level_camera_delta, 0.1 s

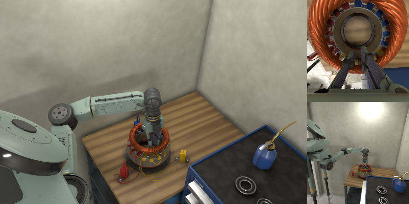R 49 1062 899, 5 99 -10, 88 0 47, 17. Base. Camera 1989, 3 67 74, 100 -5 0

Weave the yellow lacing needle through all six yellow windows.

R500504499500500500500
